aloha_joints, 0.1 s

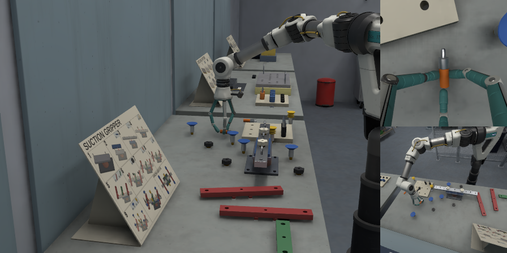R joints 78 97 -110 67 -74 63 126, 274 -740 28, -2 2 -100, 94 33 -1, 24, tips 0 -13 199, 13 8 201, -23 13 199. Torso joints 456. Base. Camera 907 1117 603, -24 -93 -27, -97 25 0
[1.360, 1.698, -1.924, 1.166, -1.298, 1.091, 2.200, 0.13, 0.000, -0.013, 0.199, 0.013, 0.008, 0.201, -0.023, 0.013, 0.199, 0.456, 0.000, 0.000, 0.000]

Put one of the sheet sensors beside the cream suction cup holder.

[1.339, 1.681, -1.956, 1.152, -1.265, 1.043, 2.188, 0.05, 0.000, -0.007, 0.197, 0.006, -0.001, 0.198, -0.023, 0.013, 0.200, 0.456, 0.000, 0.000, 0.000]
